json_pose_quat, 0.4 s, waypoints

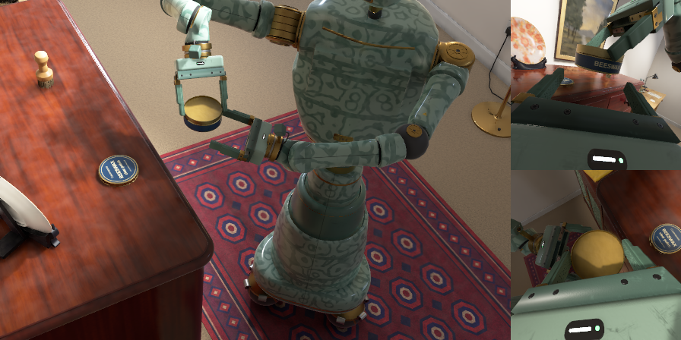R 498 -333 155, 57 31 -76, 49 -87 1, 91. L 491 -290 98, 8 -97 22, -100 -9 -1, 110. Camera 1661 29 1280, -66 -12 -74, -27 96 8
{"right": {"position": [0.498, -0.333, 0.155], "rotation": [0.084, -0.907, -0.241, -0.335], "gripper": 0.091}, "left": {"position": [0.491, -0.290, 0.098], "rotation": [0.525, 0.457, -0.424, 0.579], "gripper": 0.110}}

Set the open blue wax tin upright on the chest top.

{"right": {"position": [0.510, -0.425, 0.135], "rotation": [0.064, -0.920, -0.186, -0.339], "gripper": 0.081}, "left": {"position": [0.488, -0.247, 0.088], "rotation": [0.525, 0.458, -0.424, 0.579]}}
